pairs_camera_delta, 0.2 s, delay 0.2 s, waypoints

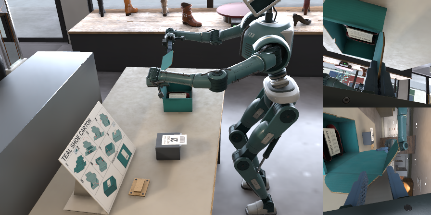R 47 -336 2133, -3 67 -74, 7 -74 -67, 35. L -6 -114 1882, 13 20 97, -99 4 13, 2. Base. Camera 1060, -7 -85 -52

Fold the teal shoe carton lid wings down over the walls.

R: position x=-8 y=+0 z=+16 rotation rx=+8.7 ry=-22.8 rz=+13.5 | L: position x=+0 y=+0 z=+0 rotation rx=-0.1 ry=+0.1 rz=+0.0 grip=-2 | base forward=+0 left=+0 turn_left=+0.0
